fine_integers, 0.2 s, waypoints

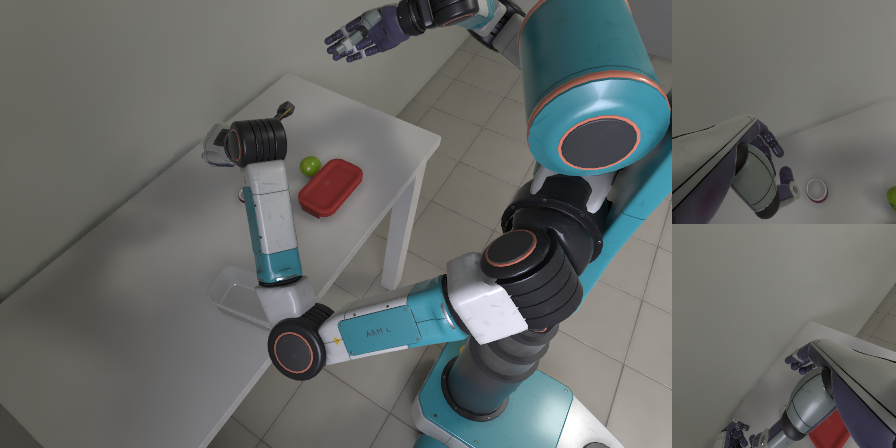R 528 -53 350, 54 75 -38, 61 -66 -43, 93, tips 15 -10 122, 21 103 119, 4 105 123, -13 105 119, -28 101 98. L 624 142 181, 17 -35 -92, -98 -10 -14, 2, tips 17 -32 104, 18 -63 104, 6 -36 87, -9 -31 78, -19 -32 70. Camera 103 567 802, 34 -50 -80, -83 -56 -1
52759,-5325,34983,-20766,-4850,-10837,9310,1482,-972,12204,2128,10338,11906,394,10506,12291,-1256,10536,11947,-2837,10149,9843,62430,14208,18127,21544,-20058,5563,233,1747,-3223,10352,1823,-6297,10420,645,-3615,8666,-857,-3147,7761,-1859,-3185,7026

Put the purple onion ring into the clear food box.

52739,-5375,35032,-20755,-4871,-10823,9310,1481,-970,12204,2128,10337,11907,393,10506,12291,-1256,10535,11947,-2837,10149,9843,63830,12233,13470,22204,-21857,2777,288,1744,-3178,10375,1798,-6381,10428,643,-3584,8672,-854,-3132,7832,-1823,-3207,7085
